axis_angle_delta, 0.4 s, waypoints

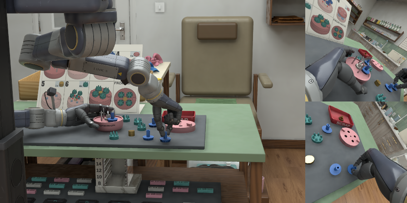R 411 -360 44, -1 0 -100, 73 -68 0, 0, tips 15 37 124, 16 58 125, 6 44 69, -10 40 61, -21 40 55. L 539 -137 52, -12 -96 -26, -97 17 -18, 96, tips 15 21 118, 21 -115 119, 4 -115 120, -12 -116 116, -28 -111 97. Base. Camera -1136 -505 485, 97 12 -22, 12 -99 -1

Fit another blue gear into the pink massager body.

right position: 1.1 1.7 3.4; rotation: 0.01 -0.01 1.00 1.5; thumb: 0.1 0.9 -0.3; index: 0.1 -0.8 -0.3; middle: 0.0 0.0 -0.3; ring: 0.0 0.1 -0.3; little: 0.0 0.1 -0.2
left thumb: 0.0 0.0 0.0; index: 0.0 0.0 0.0; middle: 0.0 0.0 0.0; ring: 0.0 0.0 0.0; little: 0.0 -0.1 -0.1
base: 0.0 0.0 0.0
